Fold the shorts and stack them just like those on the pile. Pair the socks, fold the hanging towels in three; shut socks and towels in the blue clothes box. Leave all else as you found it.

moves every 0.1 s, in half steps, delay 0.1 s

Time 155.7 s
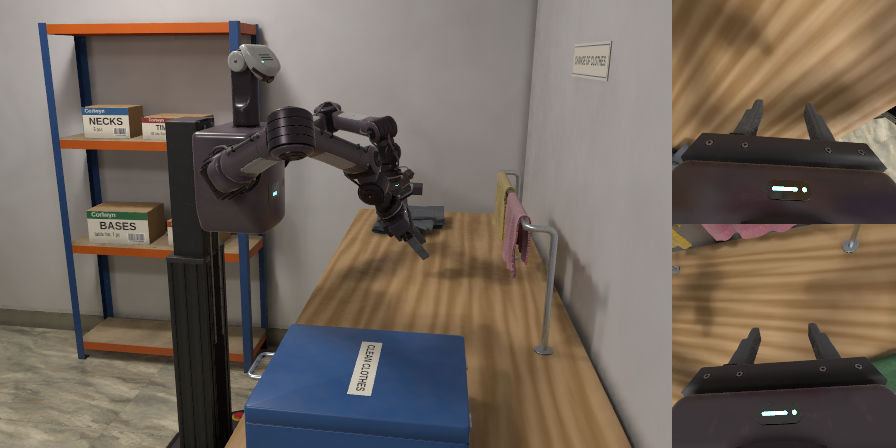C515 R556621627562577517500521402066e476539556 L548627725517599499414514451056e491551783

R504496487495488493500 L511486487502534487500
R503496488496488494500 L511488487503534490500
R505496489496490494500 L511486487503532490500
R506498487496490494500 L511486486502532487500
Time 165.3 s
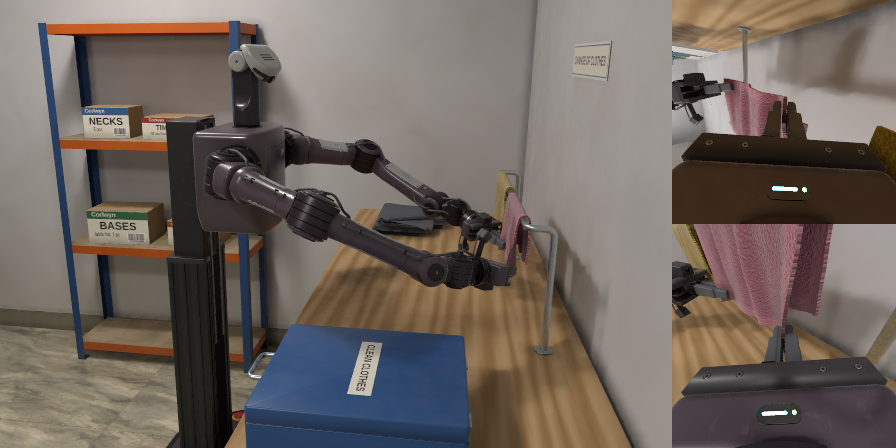C515 R609629611575521563564500423003e486581558 L618628660548521415587500549007e521579751

hold
hold
hold
R497498501
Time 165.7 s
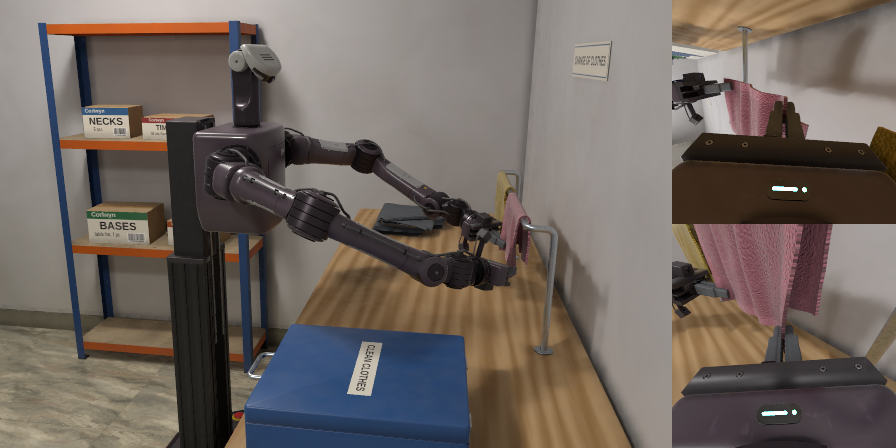C515 R609629611575521563564500423003e486581558 L618628660548521415587500549003e521579751

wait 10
L496496500
hold
hold
hold
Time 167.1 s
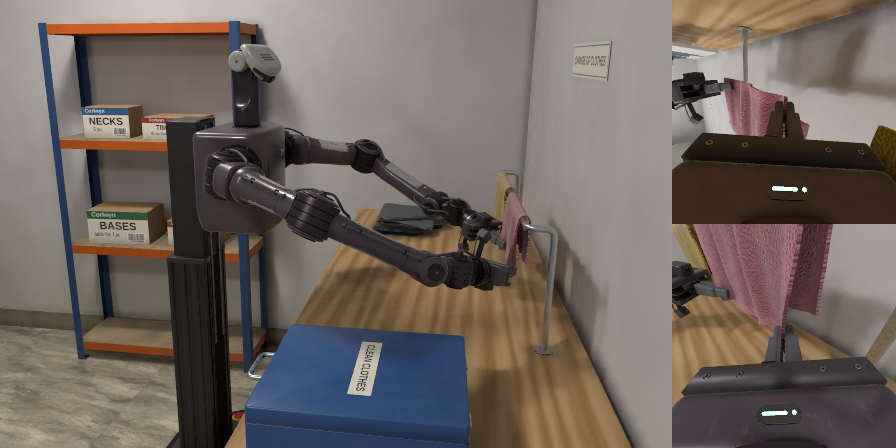C515 R609629611575521563564500423003e486581558 L618628660548521415587500549003e521579751

L497498501
R490496502501500503500 L489498504499500502500
R478494505501500507500 L476498504501498507500e498486508
R469490505500502509500 L466496506502498510500
R466488506502500510500 L463494507502500510500
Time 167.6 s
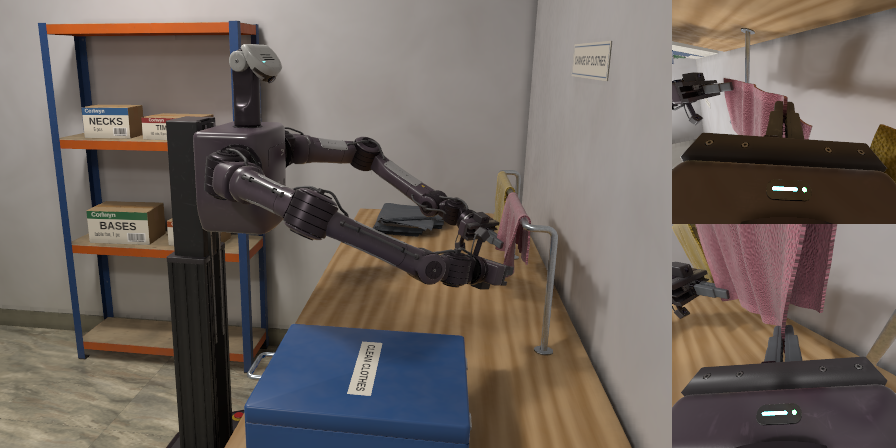C515 R606629612574523563564503423003e485579557 L615628660548523415587503550003e520578753

R466488506503500512500 L465494508503500512500
R466484506503500517500 L468486507503500517500
R465480508504500520500 L466480506502500519500
R463478507504500520500e488468488 L463478507502502519500
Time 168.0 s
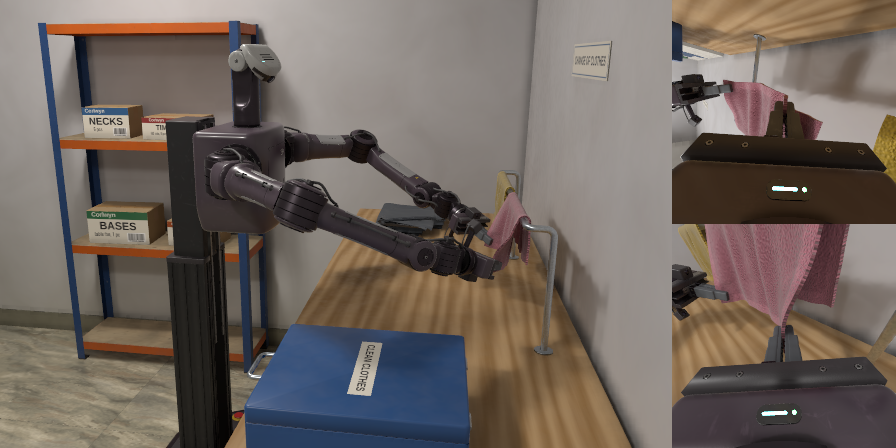C515 R599626613572530563563511423003e481574552 L608626662545530416586511550003e518572759

R464478505504500520500 L463478508504502520500
R464478505504500520500 L463478507504500520500
R466474506504500520500 L466472506504500520500
R469468505503500521500 L471468506505500522500
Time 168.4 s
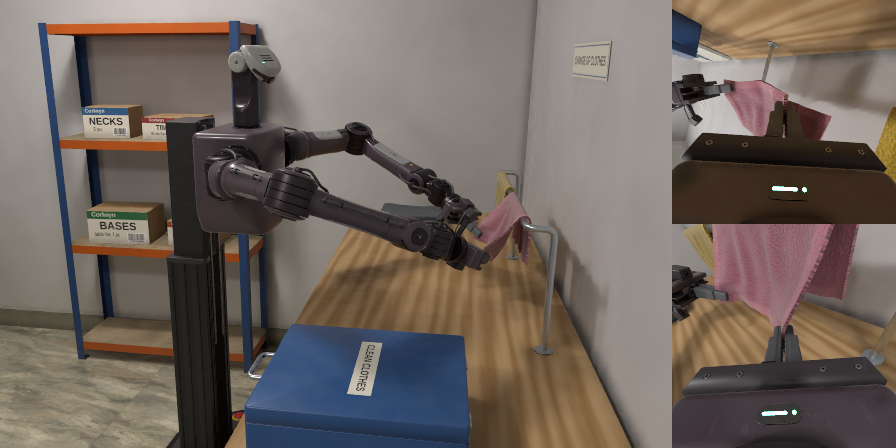C515 R591622614567539563560522423003e476567548 L600622663540538417583522551003e514567764

R471464506503500521500 L472464507505498522500e494464504
R471462504505502522500 L472462507505498522500
R471462504504502524500 L471462506505498522500
R471464504502502523500 L471464506507498523500
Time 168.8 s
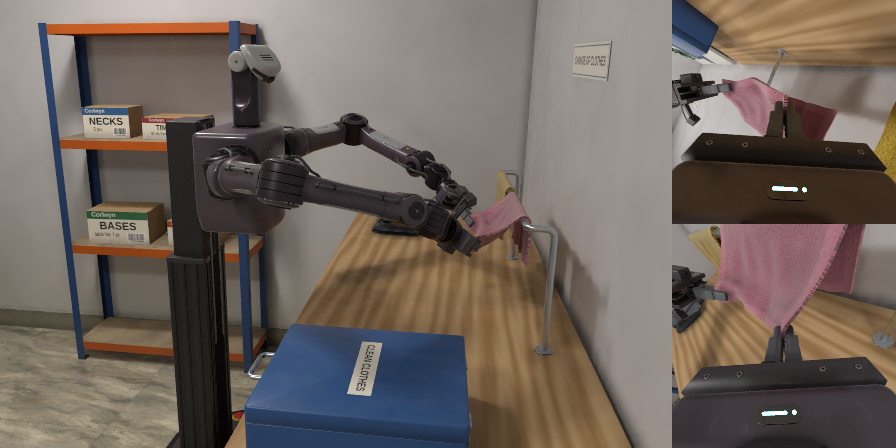C515 R585614615560547564554534423003e472561546 L594614665534547419578534553003e511559767

R471462504502502523500 L472464507507498523500
R471462506504502524500 L471462506505498522500
R468466507503502521500 L466464506505498522500
R463470507503502521500 L463470507507498521500
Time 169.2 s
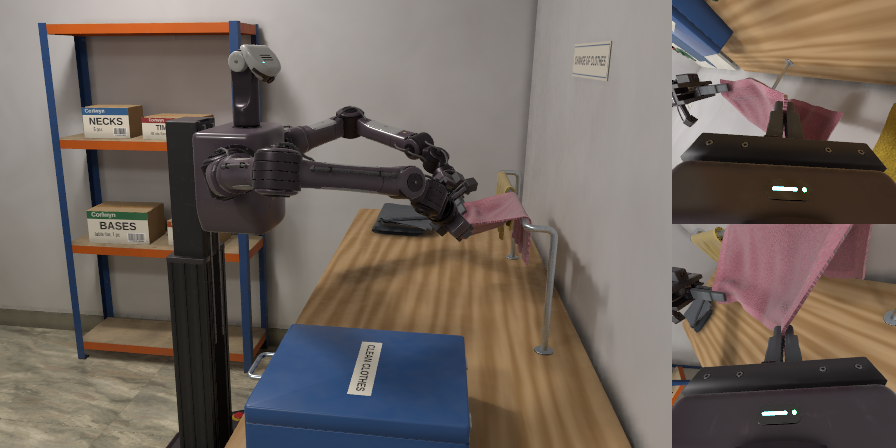C515 R579606616552556564546545423003e470555546 L588606666527556421570545556003e509554768

R459472507502502523500 L459474507507498521500
R456474508502502523500 L458472509505498522500
R456474508502502523500 L458472509505498522500
R458472509502502523500 L458474509507498523500
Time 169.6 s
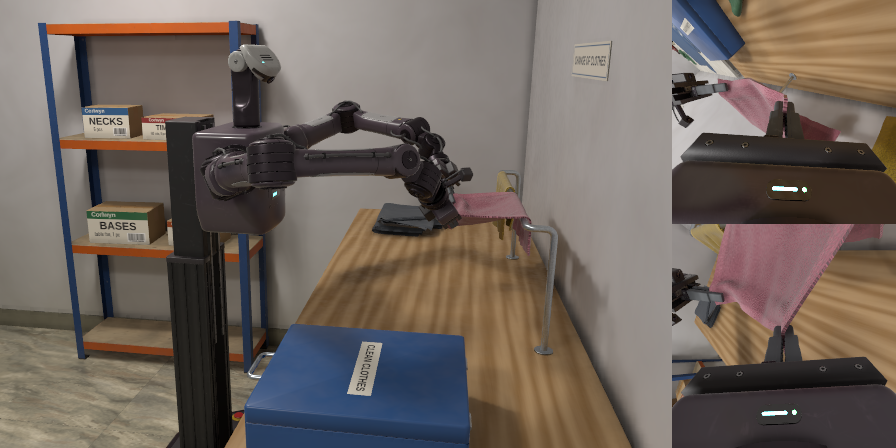C515 R571600618543563564536553423003e468551546 L580600668518563424561553559003e507550770

R459472507502502523500e502474510 L458474509507498521500
R459474507502502523500 L457472506507498521500
R456478508501504521500 L457478506506496521500
R456486508502508519500 L457486506505492518500
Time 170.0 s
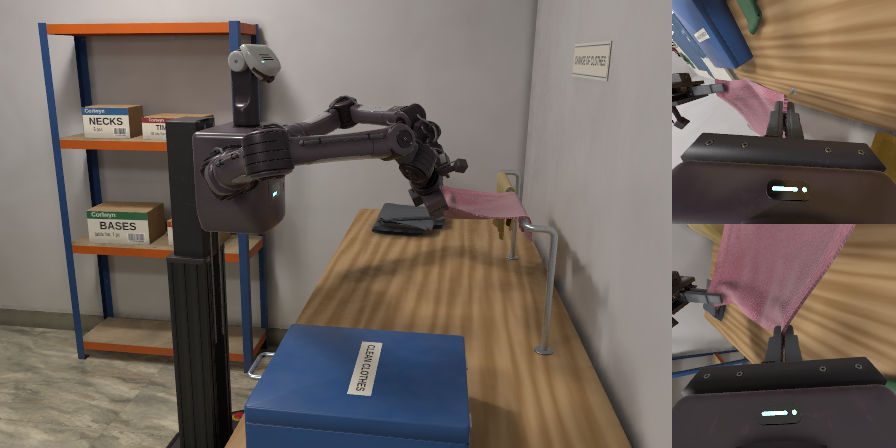C515 R562595619533569564525559424003e466547546 L571595669508569428550559563003e505546770

R459490507501512516500 L458490509503488517500
R458492509501514516500 L458492509504488515500
R458492509501512516500 L458492509504488515500
R458492509501512516500 L459492507504486515500e487494509
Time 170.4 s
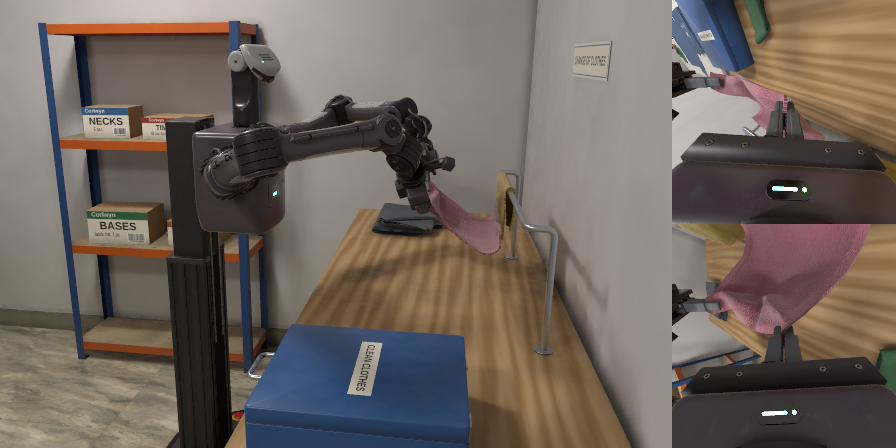C515 R553593621530572562510563423003e462546544 L562593671506572431537563568003e502546773

R458492509503514517500 L459492507504486515500
R456492508504514515500 L456492508504488515500
R459492507502512514500 L456492508504488515500
R459492507501512516500 L459492507504486515500
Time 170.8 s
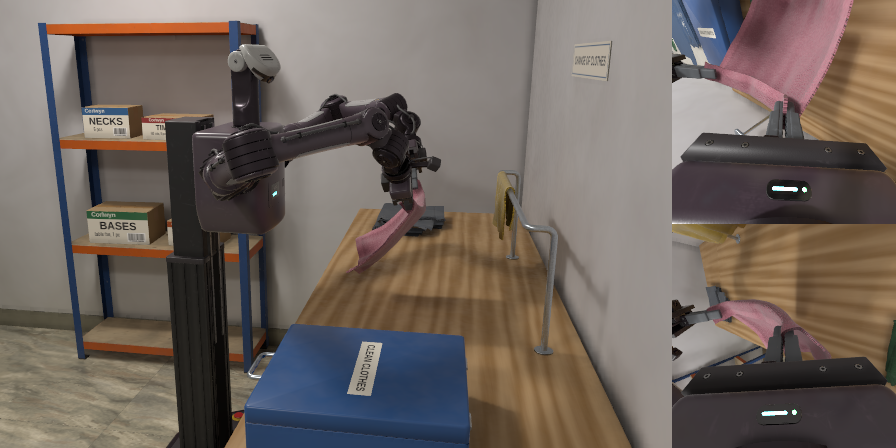C515 R544591622527574561495564424003e458547543 L553591673504574433523564573003e498545776

R468494507501510512500 L469494505503490512500
R483498503 L483498503
hold
hold
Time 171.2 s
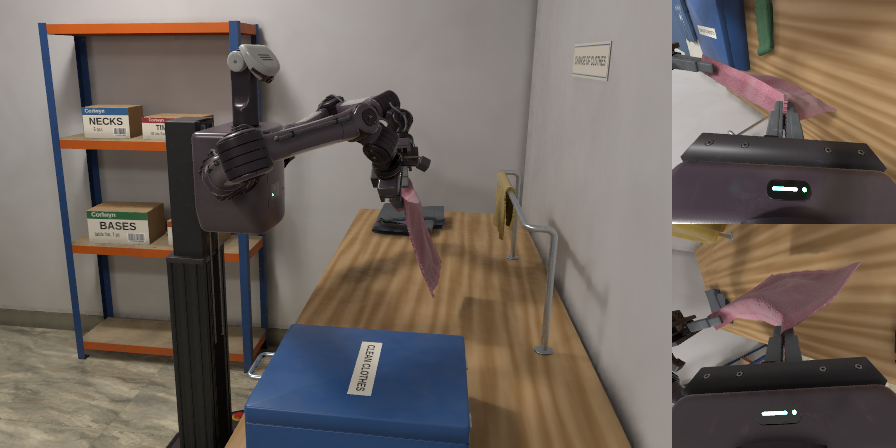C515 R539590623526576560487564424003e456547542 L548590673503576435514564575003e496546778

hold
L497498501
hold
R497498501
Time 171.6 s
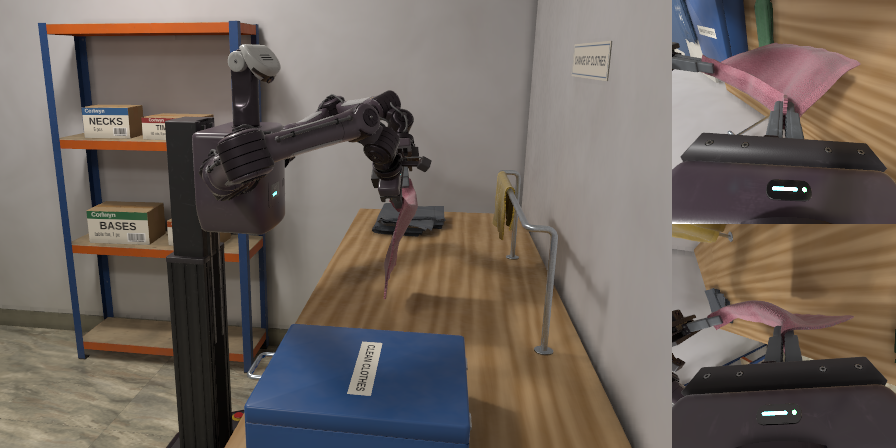C515 R539591623526576560487564424003e456547542 L548591673502576435514564575003e496546778

hold
hold
hold
hold
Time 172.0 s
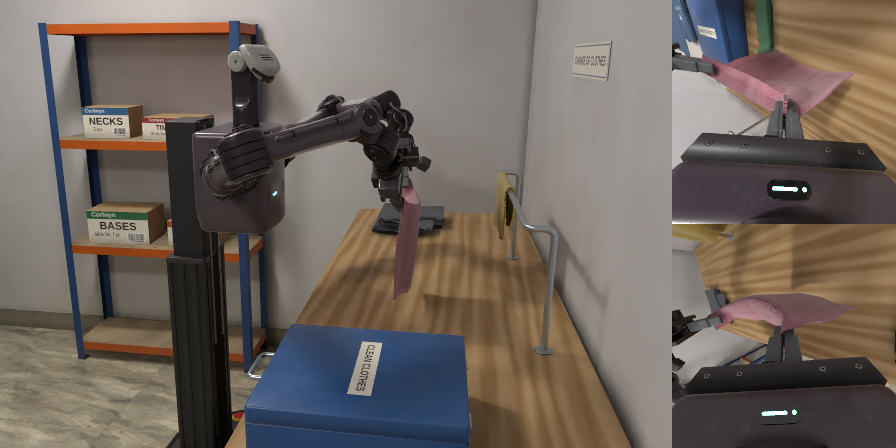C515 R539590623526576560487564424003e456547542 L548590673503576435514564575003e496546778

hold
hold
hold
hold
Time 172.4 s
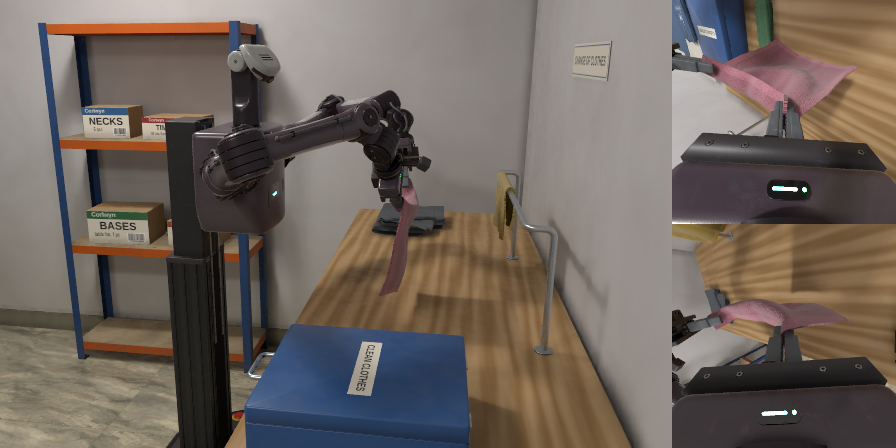C515 R539590623526576560487564424003e456547542 L548590673503576435514564575003e496546778

hold
hold
hold
hold
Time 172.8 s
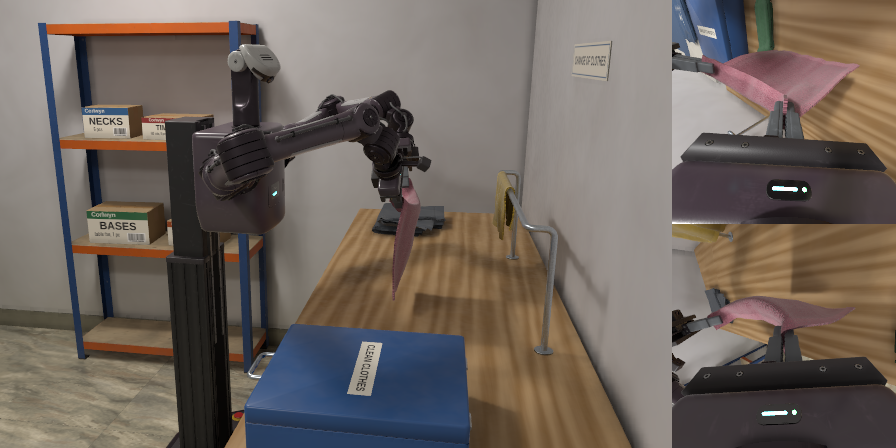C515 R539590623526576560487564424003e456547542 L548590673503576435514564575003e496546778

hold
hold
hold
hold
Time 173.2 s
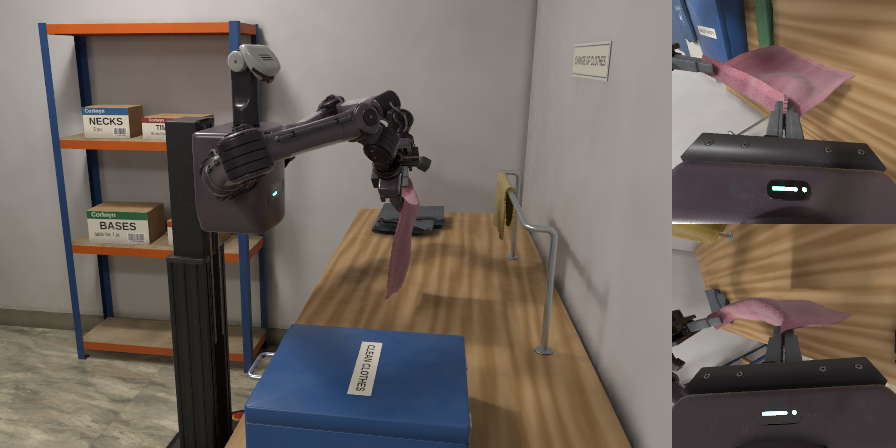C515 R539590623526576560487564424003e456547542 L548590673503576435514564575003e496546778

hold
hold
hold
hold
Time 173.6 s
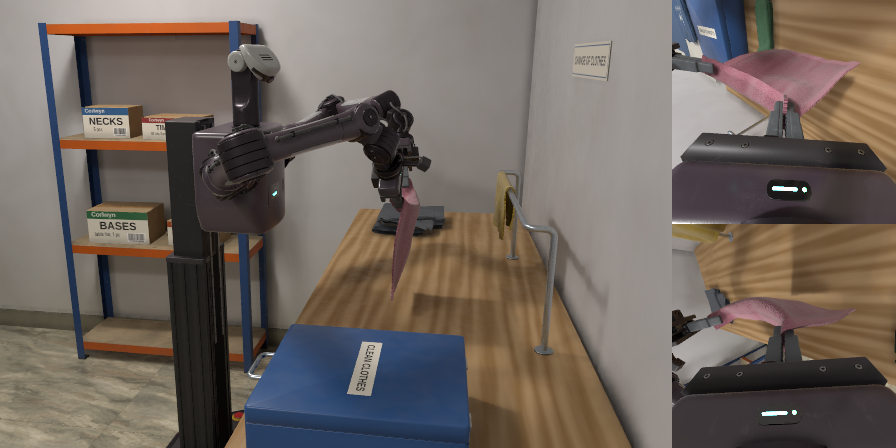C515 R539590623526576560487564424003e456547542 L548590673503576435514564575003e496546778

hold
hold
hold
hold
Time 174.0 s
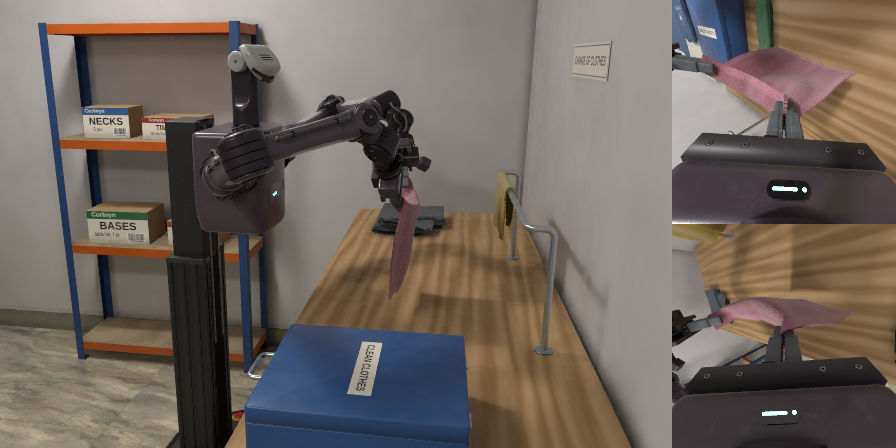C515 R539590623526576560487564424003e456547542 L548590673503576435514564575003e496546778

hold
hold
hold
hold
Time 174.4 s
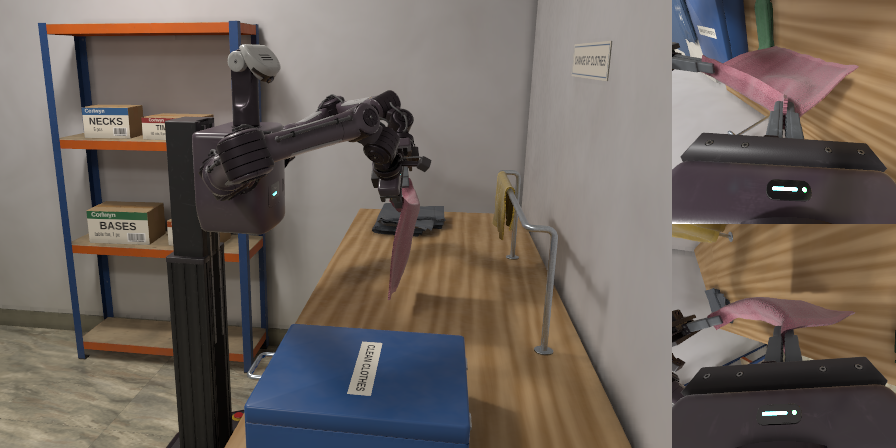C515 R539590623526576560487564424003e456547542 L548590673503576435514564575003e496546778

hold
hold
hold
hold
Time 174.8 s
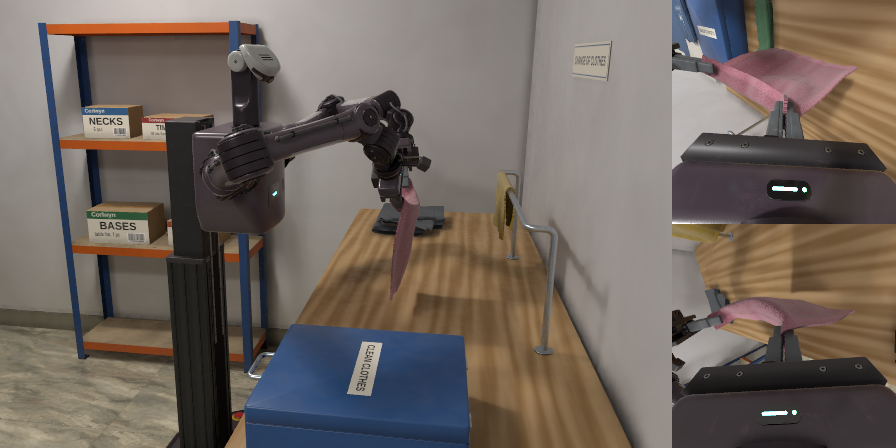C515 R539590623526576560487564424003e456547542 L548590673503576435514564575003e496546778

hold
hold
hold
hold
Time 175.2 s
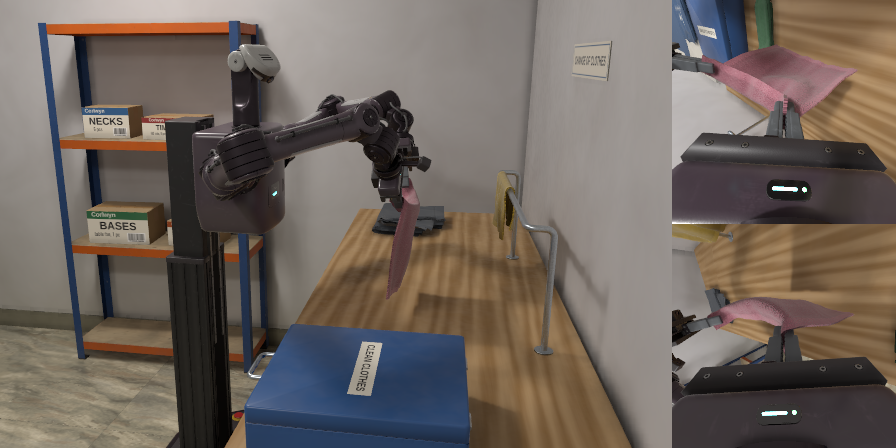C515 R539590623526576560487564424003e456547542 L548590673503576435514564575003e496546778

hold
hold
hold
hold
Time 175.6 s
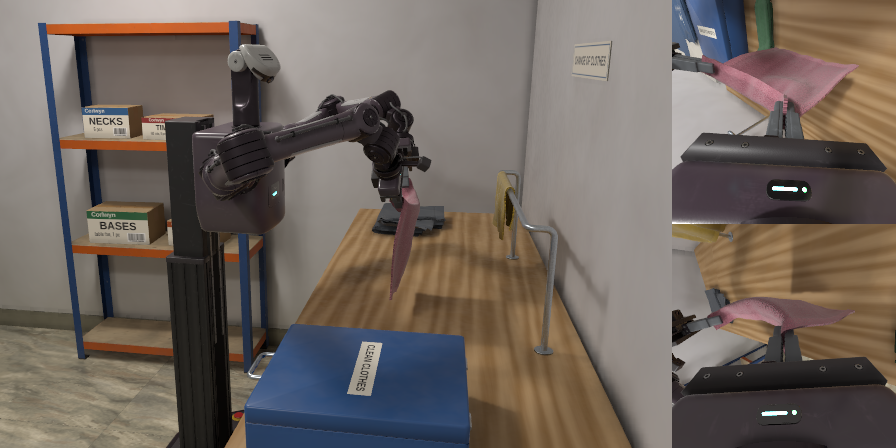C515 R539590623526576560487564424003e456547542 L548590673503576435514564575003e496546778

hold
hold
hold
hold
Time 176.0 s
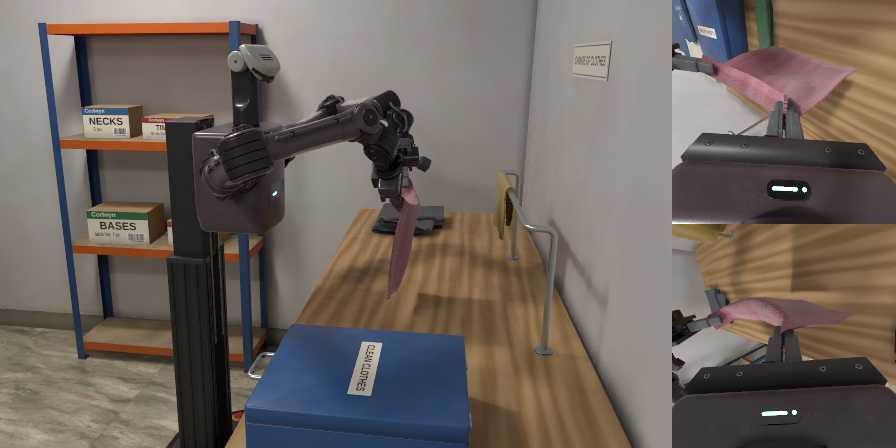C515 R539590623526576560487564424003e456547542 L548590673503576435514564575003e496546778

R480504504 L480504504
R462510506501502503500 L463510508
R453512506e474508490 L455512509500498500500
R454512509 L454512509
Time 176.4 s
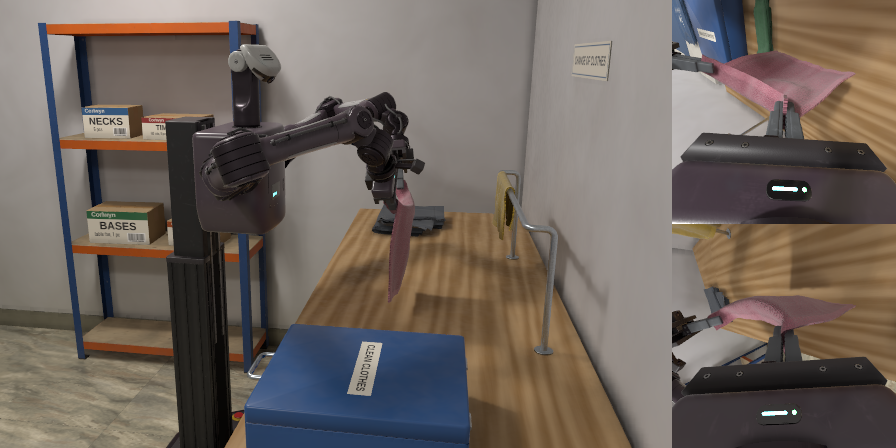C515 R534592624525576560486564425003e453549541 L543592674503576435514564575003e494548780

R456512508 L455512509
R457514506 L458514509
R457514506 L458514509
R459514507 L461514508
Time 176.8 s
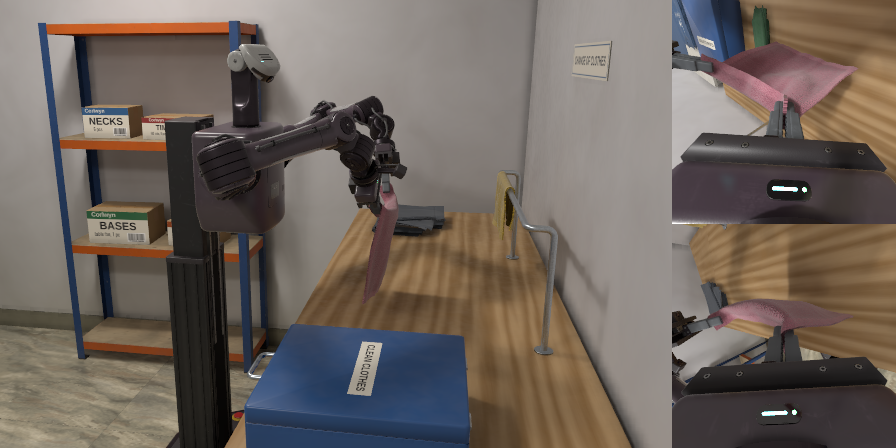C515 R525595626525576560486564425003e447551538 L534595676503576435513564575003e489552784

R466516506 L468514507
R475518506 L473518505
R480520504 L479520503
R480520504 L480520504
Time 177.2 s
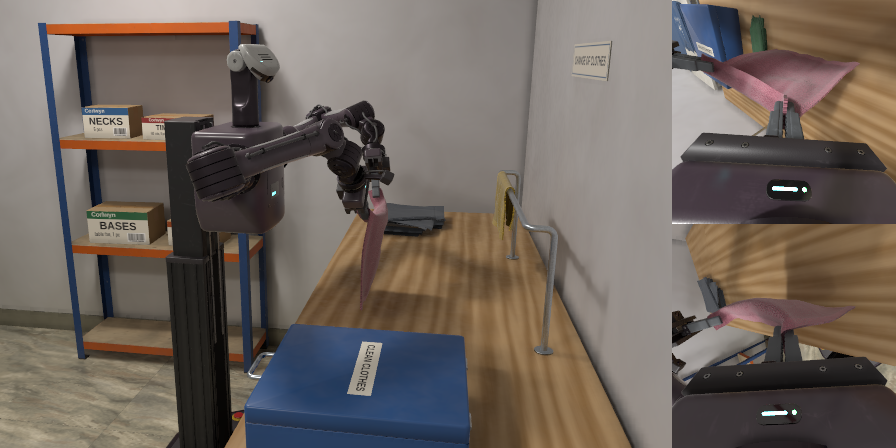C515 R518599627525576560486564425003e443555537 L527599678503576435514564575003e485555787

R479520503 L480520504
R481518502 L483518503
R500514500 L500514500
R520510496 L519510498
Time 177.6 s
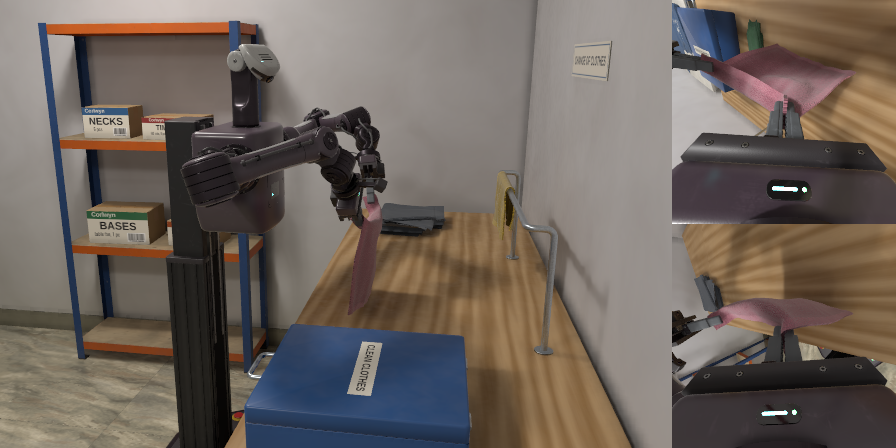C515 R515603627525576560486564425003e440557536 L524603678503576435514564575003e483558788

R529510494 L531510495e520482487
R532508493 L531510495
R529506494 L529506496500500500500
R525508494 L526508497
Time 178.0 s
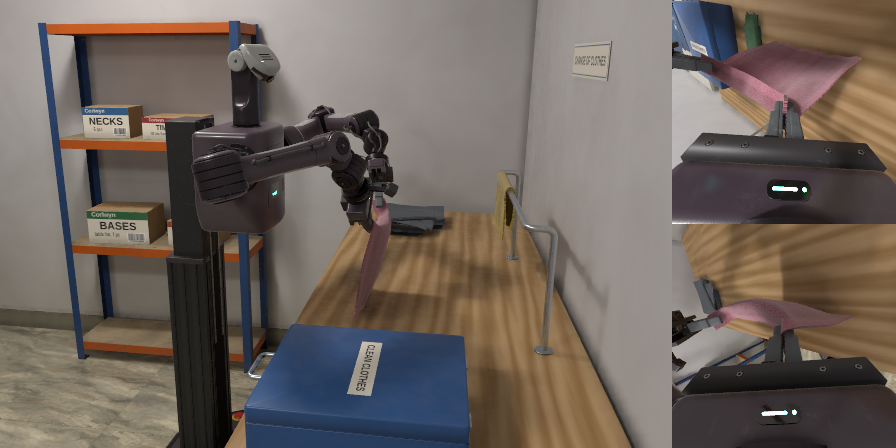C515 R522606626525576560485564425003e444556537 L531606677502576435513564575003e487555786

R525508494 L527506495
R528508493 L529508494
R532514493e525490508 L531514495
R534518494e527490509 L534518494
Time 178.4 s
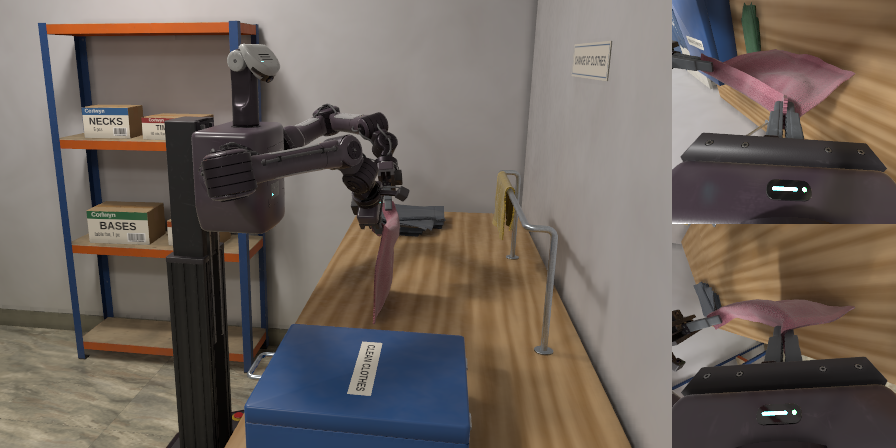C515 R528608625525576560486564425003e449555538 L538608676502576435514564575003e491554784

R534520494e529494510 L534520494
R532522493 L534522494
R533520492 L534522494
R534520494 L534520494
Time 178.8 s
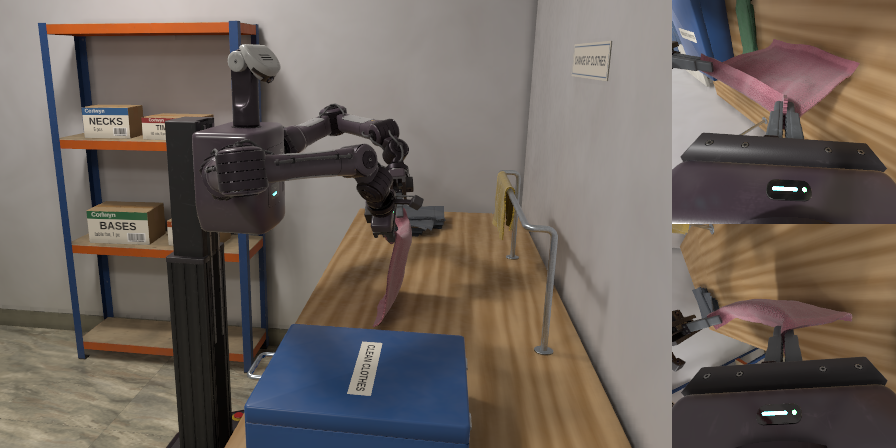C515 R536613623525576560486564425003e454554539 L546613674502576435514564575003e496553780

R534522494 L531520495
R532522493 L533520496
R532524493 L533524496e525494476
R530526492 L531526495
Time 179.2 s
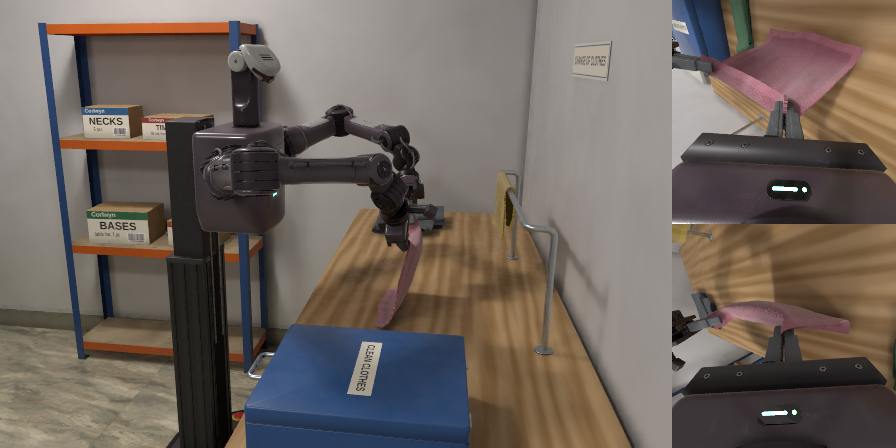C515 R544618622525576560486564425003e460554541 L554618673502576435513564575003e501554776

R529526494 L529528494
R529528494 L529530494
R531528495 L531528495
R531528495 L531526495
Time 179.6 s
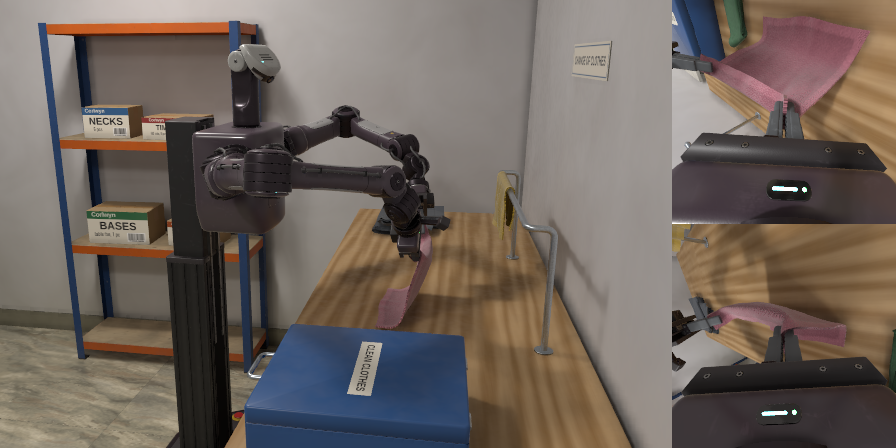C515 R551625620525576560486564425003e466556544 L561625672502576435514564575003e506554772

R529528494 L529528494
R529528494 L529528494
R528528493 L529528496
R525526494e529504518 L527526495
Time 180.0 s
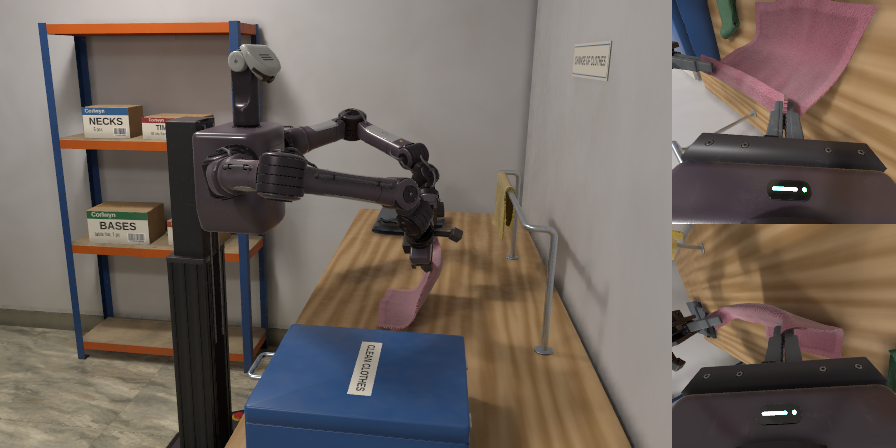C515 R559631619525576560486564425003e472558547 L568631671502576435514564575003e511556767

R524526496 L524526496
R524526496 L523526498
R522528495 L524526496
R525526494 L524526496
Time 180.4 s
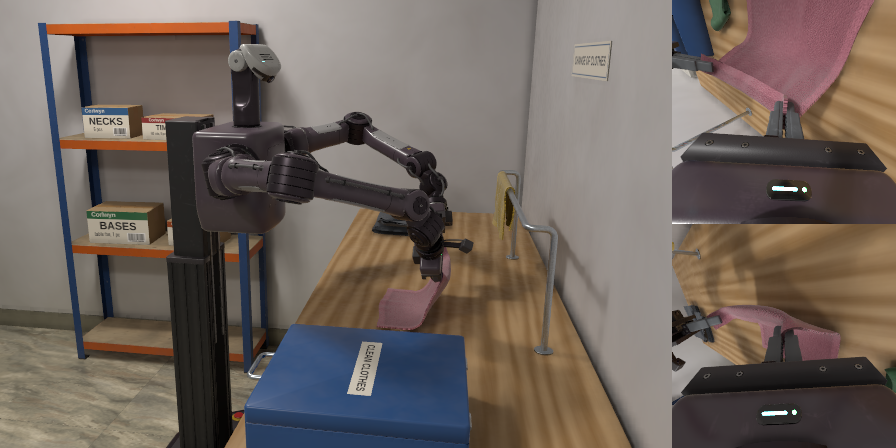C515 R565638618525576560486564425003e477559550 L574637670502576435513564575003e514558762

R525526494 L524526496
R522524495 L522524495
R512514497 L512514497
hold
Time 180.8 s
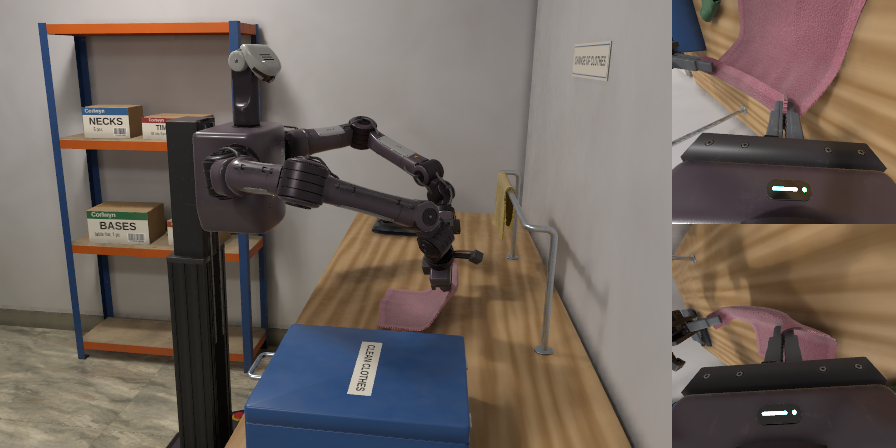C515 R570643617525576560486564425003e482562553 L579643668502576435513564575003e518561757

hold
hold
hold
L499500502
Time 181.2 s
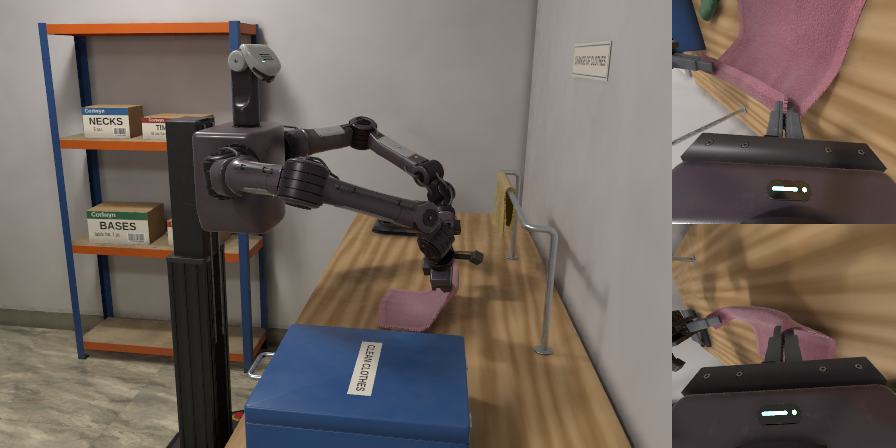C515 R570643617525576560486564425003e482563554 L579643668502576435514564575003e518561757

L499502502
R500498500 L501500503
hold
hold
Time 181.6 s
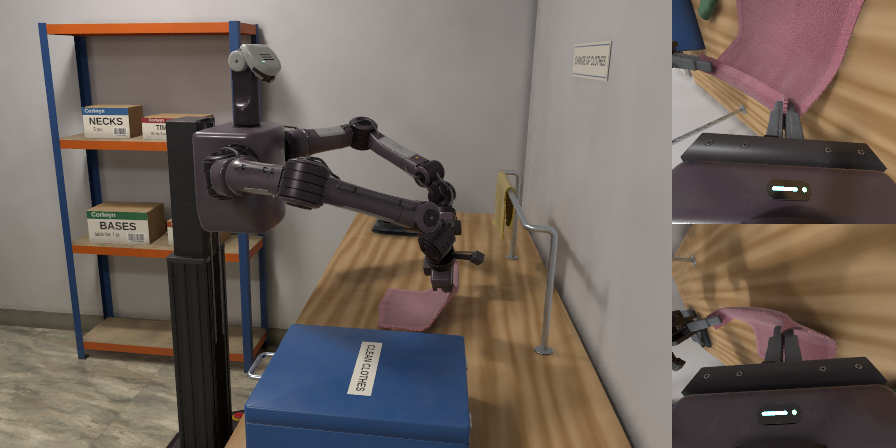C515 R571643617525576560486564425003e482563554 L580644669502576435513564575003e518562757

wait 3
R504508495 L504508497
R511518492500498500500 L512518494
R514522489 L514522494
R514522489 L514520494
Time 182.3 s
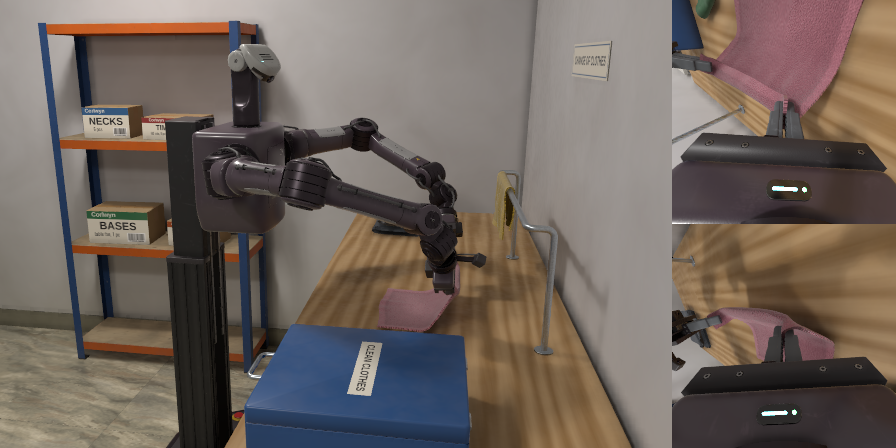C515 R572645616525576560486564425003e484564555 L581646668502576435513564575003e519563755

R503522495 L503522499
R489524499503500499500 L492522503
R486524502 L487524505498498499500
R487524500 L485524504497500501500
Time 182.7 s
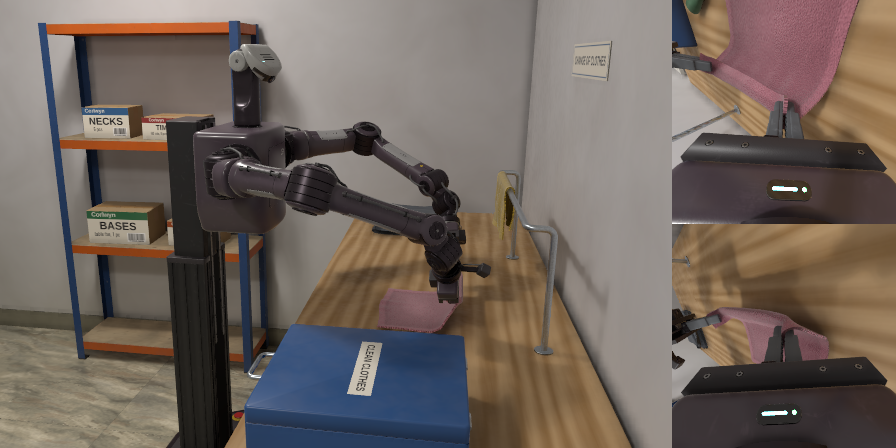C515 R573651615524575561487565425003e485567556 L583651668502576435514564575003e521565753

R483522503502500501500 L485522504
R479518503504498502500 L480520504498502504500
R477516502503498504500 L478516505498502504500
R476516504503498504500 L476514504498502504500
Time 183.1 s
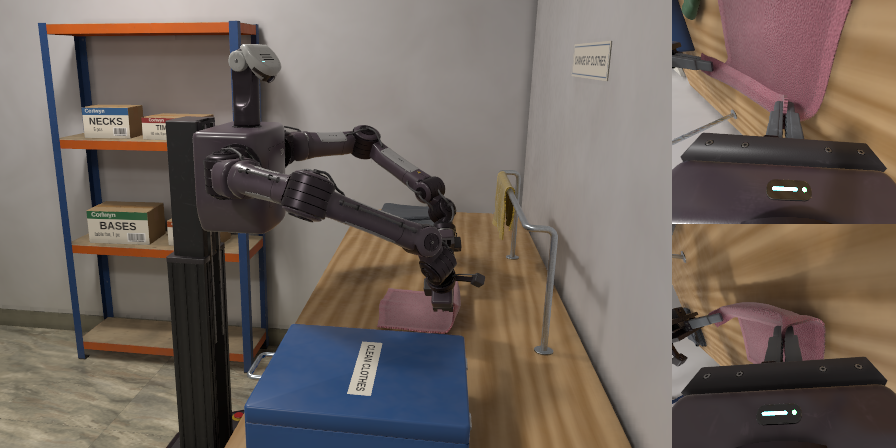C515 R570656615524574563487566426003e484570555 L580656668501575434513566574003e520569754

R476516504503498504500 L475516506500504504500
R476516504503496504500 L477516507500504504500
R476514504503496504500 L476514504498504504500
R473512505503496504500 L473512505497504505500e501504498
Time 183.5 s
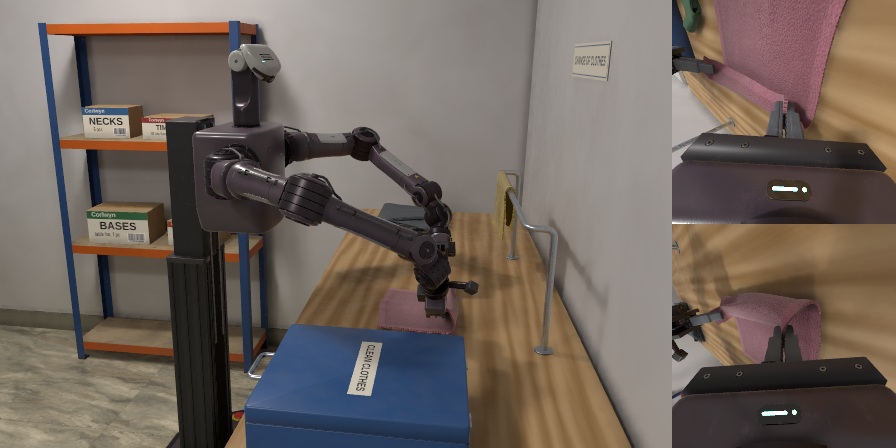C515 R565660616520574564487567427003e483571554 L575660669497574433513567573003e520570755

R473510505504496506500 L473510505498504508500e503504495
R473510505504494506500 L473508505499504506500e502504496
R473510505505494504500 L471510504497506505500
R475510506505496504500 L473510505497506505500
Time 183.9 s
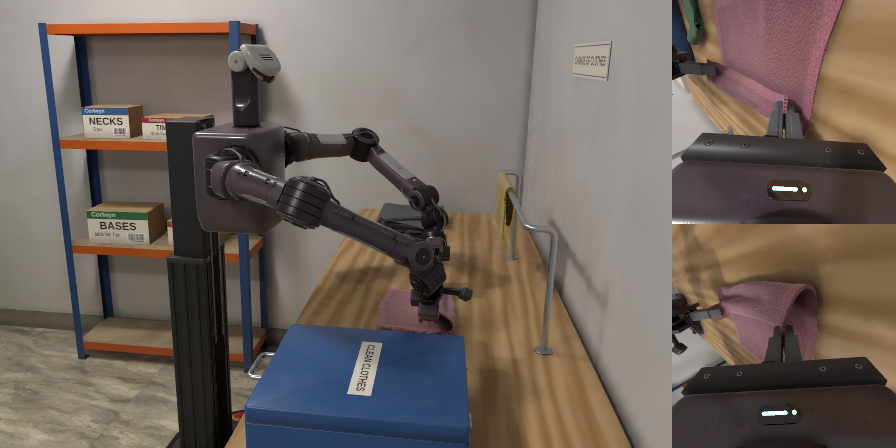C515 R560663617515573567487568428003e482573553 L569663670491573432513568572003e519571756

R483506503503498504500
R493500501 L495500502
hold
hold
L497498501
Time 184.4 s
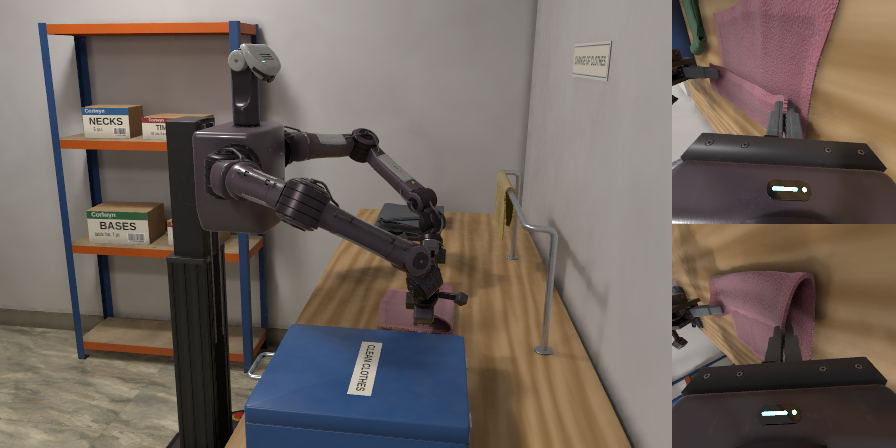C515 R557665618512572569487570429003e482573553 L566664671488572432513569571003e519571756

hold
R495496502 L493498501
R490494502499500497510 L490496502499500502510
R491494500499500497507 L492496503499500502507
R496496498500500500516 L496496505498500499516
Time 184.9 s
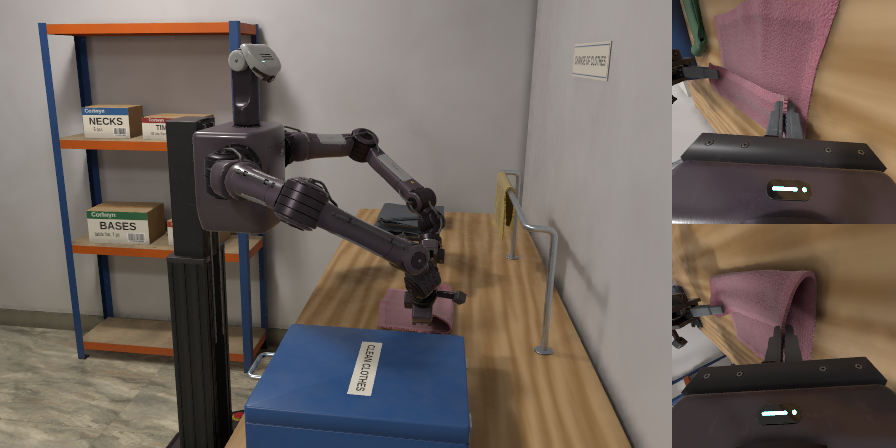C515 R556664618513572568488569429003e481573552 L565664671487572432512569571003e519571757

hold
R498498499500500500517 L498498504500500500507
R495498496 L498496504
R495496493500500500511 L499496506
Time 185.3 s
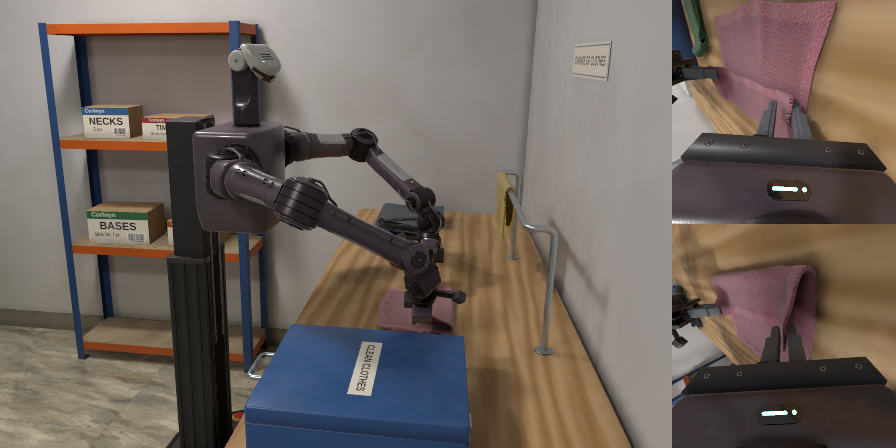C515 R556664617512572568488569429011e481573552 L565664672488572432513570571019e518571758

R495496493 L498496508
R496496494 L500496509
R497496492 L501496507
R498496490 L500496509500500500503
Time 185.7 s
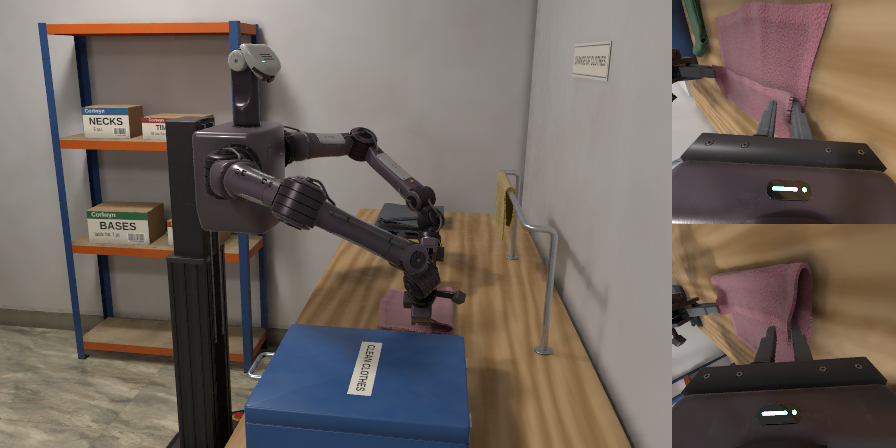C515 R555663616512572568488569429021e480572551 L565663673487572432513570571019e518571759

R495494487 L500494513
R494492481497500501503 L501492521502500501500
R494490479 L502490523503500499500
R494488479 L502488523503500499504
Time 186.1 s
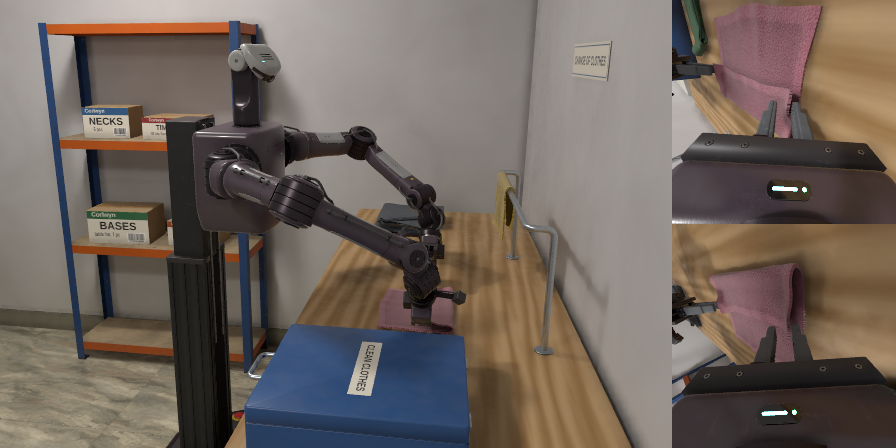C515 R554662612512573568487569428021e479571550 L566662677487572432512569571022e517570760

R493490477498500499500 L500490522
R493490477497500501500 L503490521503500499500
R494490479497500501500 L503490521
R494490481497502501500 L501490521504498500500
